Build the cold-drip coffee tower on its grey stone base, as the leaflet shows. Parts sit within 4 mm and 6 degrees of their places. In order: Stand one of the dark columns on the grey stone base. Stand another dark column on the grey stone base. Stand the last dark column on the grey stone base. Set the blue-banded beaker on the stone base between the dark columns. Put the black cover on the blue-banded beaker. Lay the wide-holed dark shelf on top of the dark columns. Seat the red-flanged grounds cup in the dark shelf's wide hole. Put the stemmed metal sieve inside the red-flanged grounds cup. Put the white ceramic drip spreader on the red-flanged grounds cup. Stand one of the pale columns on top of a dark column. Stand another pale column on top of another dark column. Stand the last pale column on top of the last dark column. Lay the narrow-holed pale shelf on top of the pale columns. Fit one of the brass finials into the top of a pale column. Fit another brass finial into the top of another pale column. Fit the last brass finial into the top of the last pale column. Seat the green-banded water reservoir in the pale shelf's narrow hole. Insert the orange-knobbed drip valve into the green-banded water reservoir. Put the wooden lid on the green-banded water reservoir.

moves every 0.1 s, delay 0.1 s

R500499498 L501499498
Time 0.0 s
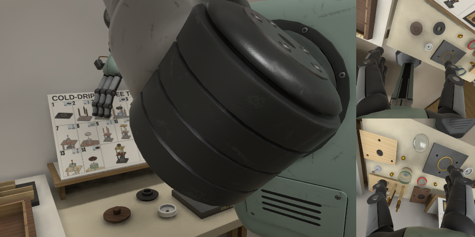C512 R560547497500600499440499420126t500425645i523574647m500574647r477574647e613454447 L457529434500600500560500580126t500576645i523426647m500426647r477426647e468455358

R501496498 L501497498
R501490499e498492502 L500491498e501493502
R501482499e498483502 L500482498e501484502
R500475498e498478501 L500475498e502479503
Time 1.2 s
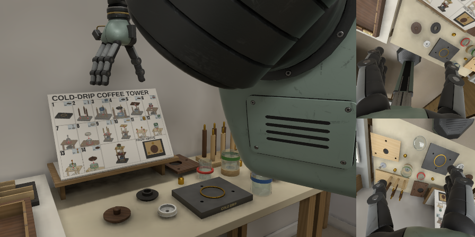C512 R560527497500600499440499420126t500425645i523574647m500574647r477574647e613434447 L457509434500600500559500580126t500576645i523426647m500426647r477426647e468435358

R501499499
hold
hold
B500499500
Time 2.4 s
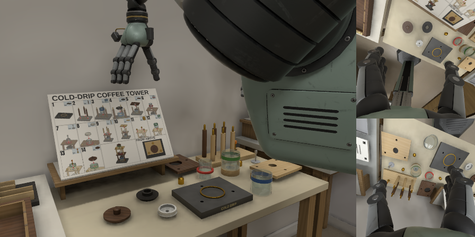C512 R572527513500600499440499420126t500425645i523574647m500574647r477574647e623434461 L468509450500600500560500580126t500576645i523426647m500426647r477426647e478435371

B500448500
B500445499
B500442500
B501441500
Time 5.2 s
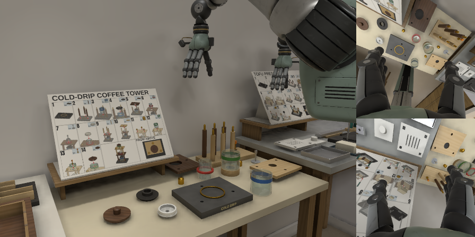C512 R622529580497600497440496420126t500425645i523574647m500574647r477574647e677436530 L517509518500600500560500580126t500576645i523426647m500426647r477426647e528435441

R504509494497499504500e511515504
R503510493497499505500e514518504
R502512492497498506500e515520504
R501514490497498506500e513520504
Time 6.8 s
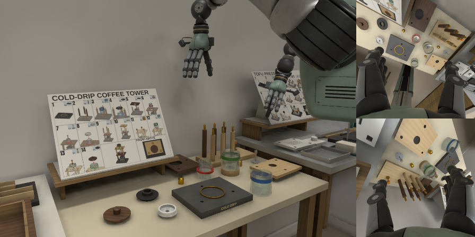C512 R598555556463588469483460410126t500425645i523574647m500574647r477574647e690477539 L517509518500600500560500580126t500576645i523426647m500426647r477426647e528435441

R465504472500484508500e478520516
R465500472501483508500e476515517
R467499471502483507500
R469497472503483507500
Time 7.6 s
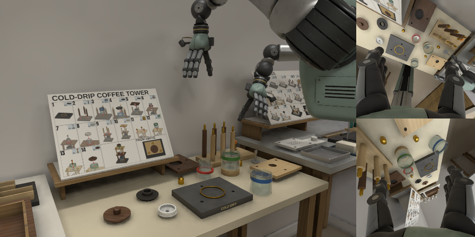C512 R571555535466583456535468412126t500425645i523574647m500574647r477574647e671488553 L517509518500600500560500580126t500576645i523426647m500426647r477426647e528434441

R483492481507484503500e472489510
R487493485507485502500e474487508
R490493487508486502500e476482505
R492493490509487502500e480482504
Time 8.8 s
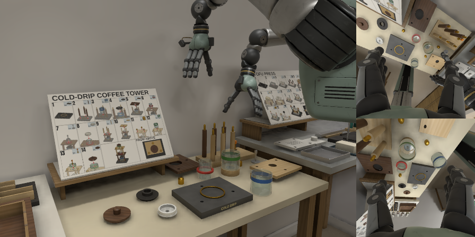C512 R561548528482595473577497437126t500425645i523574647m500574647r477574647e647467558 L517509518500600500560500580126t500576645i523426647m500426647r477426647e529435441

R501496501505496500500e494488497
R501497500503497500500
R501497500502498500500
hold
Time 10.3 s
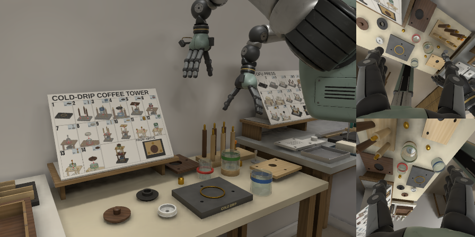C512 R561546529485597479581500442126t500425645i523574647m500574647r477574647e645462557 L517509518500600500559500581126t500576645i523426647m500426647r477426647e529435441

R491511532506487498500t500508500i500492500m500492500r500492500 L481520468500487497500t500492500i500508500m500508500r500508500e466498470
R489513539507484498500t500510500i500490500m500490500r500490500 L477523461501485496500t500490500i500510500m500510500r500510500e458505467
R489515544507484498500t500510500i500490500m500490500r500490500 L477525458501483496500t500490500i500510500m500510500r500510500
R490515545507484498500t500508499i500490499m500490499r500490499e475503501 L477526458500482496500t500492500i500510500m500510500r500510500
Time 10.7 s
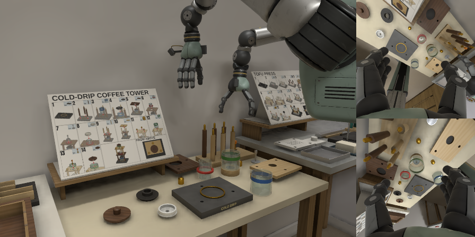C512 R558552545492598484591501459111t500434646i523563647m500563647r477563647e637460558 L508518504505600501542497591111t500566645i523437647m500437647r477437647e514434429

R491515546508483498500t500507499i500490499m500490499r500490499e473504500 L478527458499482496500t500493500i500504500m500504500r500504500
R491516545508483498500t500506500i500489500m500489500r500489500 L478526458500483496500t500494500i500504500m500504500r500504500
R491515544508483498500t500506500i500489500m500489500r500489500 L477526458500483496500t500498500i500500499m500500499r500500499
R491513541508484499500t500508500i500489500m500489500r500489500e474508499 L476526458500483495500t500498501i500505500m500505500r500505500
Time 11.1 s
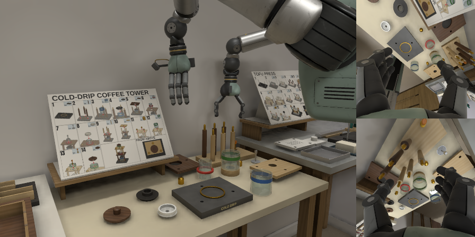C512 R554559565499600492599500484090t500442645i523550647m500550647r477550647e627462558 L497530487510599503516496599096t500558646i523444647m500444647r477444647e496441412

R492510534507487499500t500509500i500489500m500489500r500489500e480511500 L476527458500483495500t500503499i500501500m500501500r500501500
R495508524505491499500t500510499i500489500m500489500r500489500e483507499 L477526458500483496500t500499499i500502500m500502500r500502500
R498503512503495500500t500510499i500488500m500488500r500488500 L477526458499483496500t500498499i500502500m500502500r500502500
Rt500510500i500488500m500488500r500488500 L477526458500483496500t500487500i500507500m500507500r500507500
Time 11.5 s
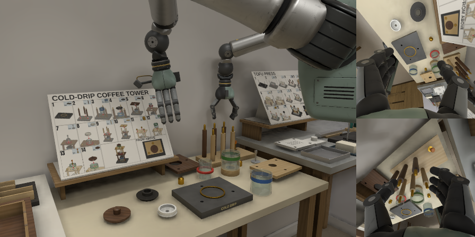C512 R552564579502600500600498501067t500452645i523537647m500537647r477537647e618464558 L486542470516598506490496599094t500558645i523446647m500446647r477446647e485450395

Rt500510500i500495500m500495500r500495500 L477526458500483496500t500499500i500501500m500501500r500501500
Rt500510500i500495500m500495500r500495500 L478526458500483496500t500500499
Rt500511500i500496500m500496500r500496500 L477526459500483496500t500503500i500497500m500497500r500497500
Rt500512500 L478524462500484497500t500501500
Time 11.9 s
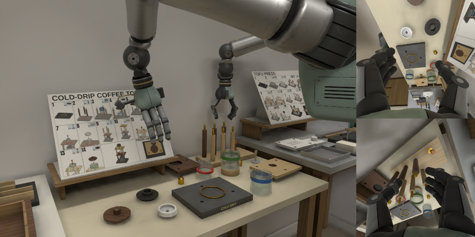C512 R552564579501600501600499502048t500463645i523528647m500528647r477528647e618464558 L475553453521597510464498593088t500554645i523448647m500448647r477448647e480459377

Rt500506499i500496499m500496499r500496499 L483519469499487498500
Rt500501500i500499500m500499500r500499500 L489513478499491498500
Rt500501500 L495507488500495499500
Rt500504500i500499500m500499500r500499500
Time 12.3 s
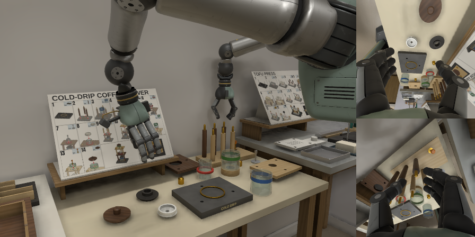C512 R552564579501600501600499502037t500470645i523525646m500525646r477525646e618464558 L468561441522597513448500586090t500555645i523447647m500447647r477447647e479466366

Rt500511498i500495499m500495499r500495499
Rt500502500i500501500m500501500r500501500
hold
hold
L501498499
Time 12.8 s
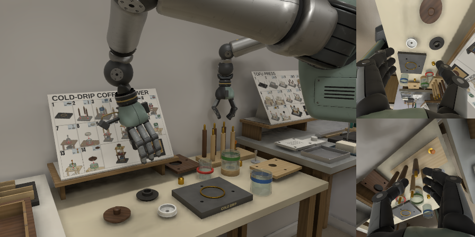C512 R552564579501600501600499502033t500474644i523525646m500525646r477525646e618464558 L468561441522597514448500585090t500555645i523447647m500447647r477447647e479467365

hold
hold
hold
R501509500 L501499499
R501520500t500501500i500499500m500499500r500499500
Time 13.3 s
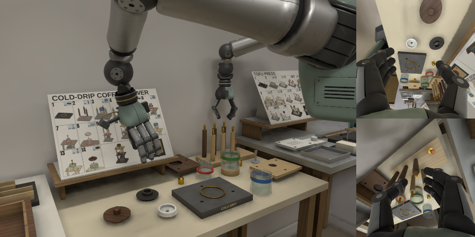C512 R552564579501600501600499502034t500473645i523525646m500525646r477525646e618464558 L468561441522597514448500586090t500555645i523447647m500447647r477447647e479467365

R501527500i500499500m500499500r500499500e495522504
R501528500t500504499i500498500m500498500r500498500e495525504
R502524500t500502500i500498500m500498500r500498500e497521503
R501517499t500505500i500495500m500495500r500495500
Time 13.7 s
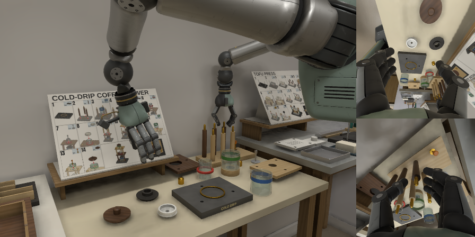C512 R552574579501600500600499502032t500474644i523524646m500524646r477524646e617472559 L468561441522597514448500586090t500555645i523447647m500447647r477447647e479467365

R501507498t500507500i500492500m500492500r500492500
R501501498t500510500i500490500m500490500r500490500
R501499499t500501500i500501500m500501500r500501500
Rt500502499i500500499m500499499r500500499
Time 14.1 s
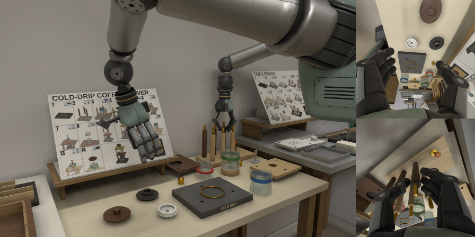C512 R552579579501600501600499502019t500481644i523517646m500518647r477517646e617475560 L468561441522597514448500586090t500555645i523447647m500447647r477447647e479467365

Rt500504498i500500499m500497498r500500499
R501498499m500497499
R501490499t500504499i500498500r500498500
R501481499m500497499
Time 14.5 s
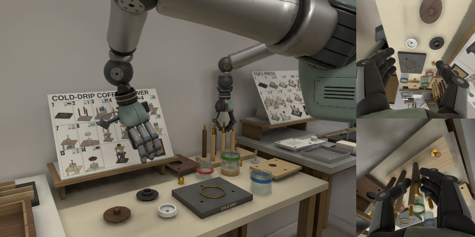C512 R552579579501600501600499502019t500482644i523517646m500519646r477517646e617475560 L468561441522597514448500586090t500555645i523447647m500447647r477447647e479467365

R501476499m500496499
R501472499i500499500m500495499r500499500
R501464499t500503499
R501456499
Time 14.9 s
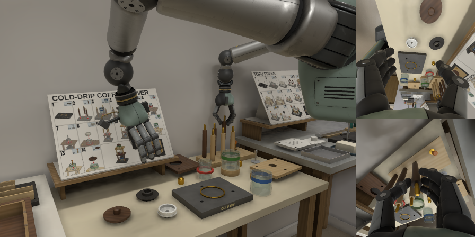C512 R552570579501600501600499502018t500483644i523515646m500519646r477515646e619471559 L468561441522597514448500586090t500555645i523447647m500447647r477447647e479467365

R501450499t500504499e501476494
R500445498e497467490
R499444495e495462486
R498446490i500499500m500494499r500499500e494463484
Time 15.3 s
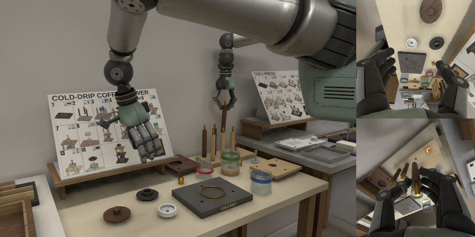C512 R552546579501600501600499502018t500483644i523515646m500519647r477515646e621456555 L468561441522597514448500586090t500555645i523447647m500447647r477447647e479467365

R494453479e493467483
R490464466e491472484 L501499499
R486482456e488483488
R485500451e486495494
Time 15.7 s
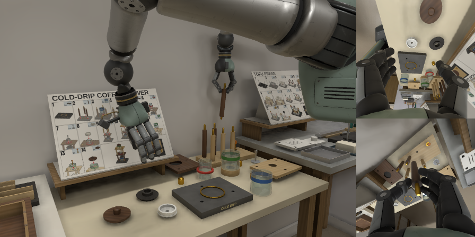C512 R549529571501600501600499502018t500483644i523514646m500519647r477514646e620445550 L468561441522597514448500586090t500555645i523447647m500447647r477447647e479467365

R484511450m500493498e483502497
R484516450e480504497
R485518451e477505496
R485518450e474506495
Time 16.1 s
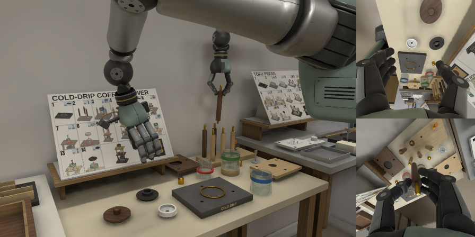C512 R541532550501600501600499502018t500483644i523514646m500519647r477514646e613444548 L468561441522597514448500586090t500555645i523447647m500447647r477447647e479467365

R485518450e472506493
R485518450
R485518451
R484518451
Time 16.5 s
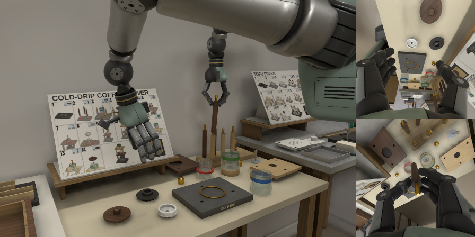C512 R532542526501600501600499502018t500483644i523514646m500519647r477514646e598448545 L468561441522597514448500586090t500555645i523447647m500447647r477447647e479467365

R485518452
R485518451
R485518450e463509476
R485518451
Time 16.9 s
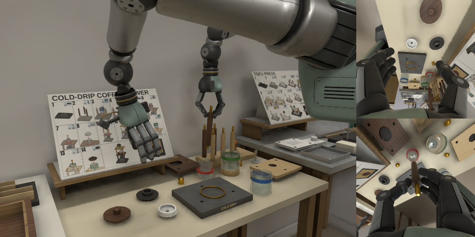C512 R525549508501600501600499502018t500483644i523514646m500519647r477514646e587451540 L468561441522597514448500586090t500555645i523447647m500447647r477447647e479467365

R485519451
R486521455
R490530468
R496538482
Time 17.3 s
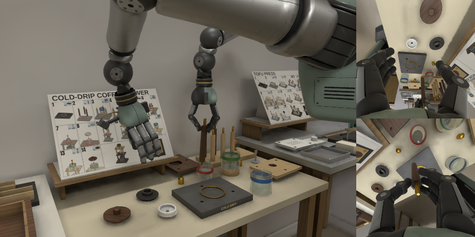C512 R517558487501600501600499502018t500483644i523514646m500519647r477514646e571456528 L468561441522597514448500586090t500555645i523447647m500447647r477447647e479467365

R500535494
R501525500
R502512501
hold
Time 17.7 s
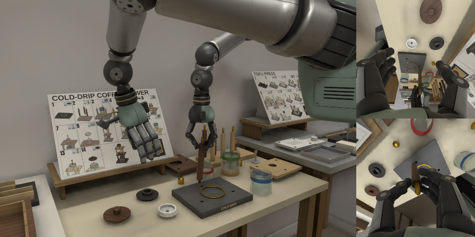C512 R515573482501600501600499502018t500483644i523514646m500519647r477514646e565466526 L468561441522597514448500586090t500555645i523447647m500447647r477447647e479467365

hold
hold
hold
hold
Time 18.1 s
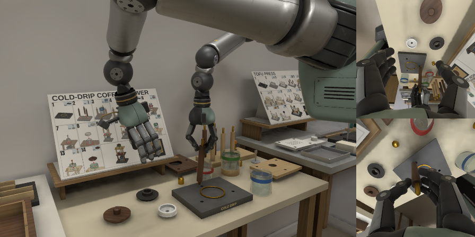C512 R515573482501600501600499502018t500483644i523514646m500519647r477514646e565466526 L468561441522597514448500586090t500555645i523447647m500447647r477447647e479467365

R502499501
R502499502
R502499502
hold
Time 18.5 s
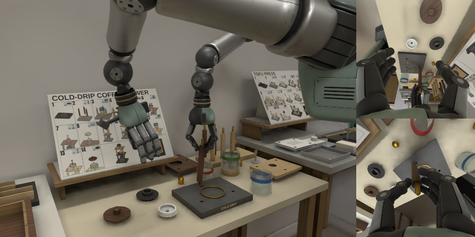C512 R515573483501600501600499502018t500483644i523514646m500519647r477514646e565466526 L468561441522597514448500586090t500555645i523447647m500447647r477447647e479467365

hold
hold
R502500501500500498500
R501501500499500494500
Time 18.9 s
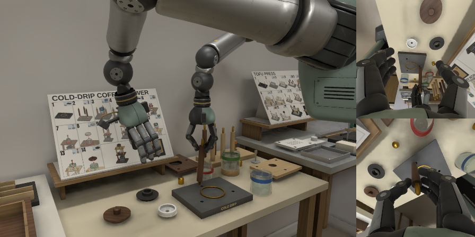C512 R515573483501600501600499502018t500483644i523514646m500519647r477514646e565466526 L468561441522597514448500586090t500555645i523447647m500447647r477447647e479467365

R501501499498500494500
R501500500499500497500
R501500501
R502501500
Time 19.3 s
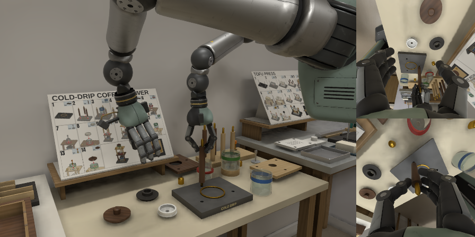C512 R515574483508600499600492502018t500483644i523514646m500519647r477514646e563467524 L467561441522597514448500586090t500555645i523447647m500447647r477447647e479467365

R502502500
R502503500
R501504500
R501504500
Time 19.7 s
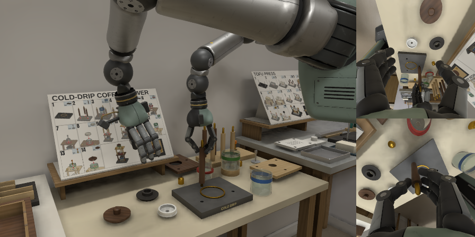C512 R516575483507600499600493502018t500483644i523514646m500519647r477514646e563468524 L468561441522597514448500586090t500555645i523447647m500447647r477447647e479467365

R502504500
R502504500
R502504500
R501504500
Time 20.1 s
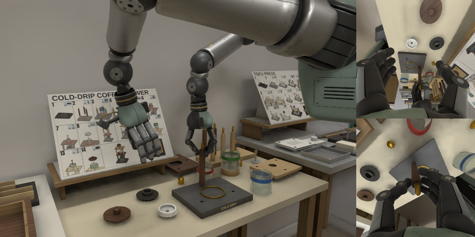C512 R516578483508600499600492502018t500483644i523514646m500519647r477514646e562470524 L468561441522597514448500586090t500555645i523447647m500447647r477447647e479467365

R501503500
hold
R502499500
hold
R501499501
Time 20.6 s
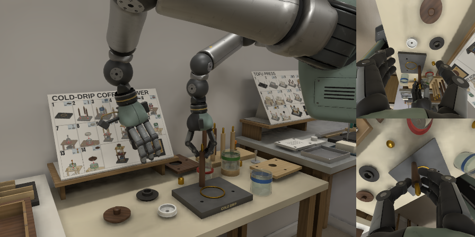C512 R516579483507600499600493502018t500483644i523514646m500518647r477514646e562470524 L468561441522597514448500586090t500555645i523447647m500447647r477447647e479467365

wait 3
Rt500502500m500495498
Rt500501500m500499500
Rt500499500m500501500
Ri500501500r500501500
R502499500t500499500i500502500m500501500r500502500
R502497500t500499500m500501500
R501489500t500496500i500504500m500504500r500504500
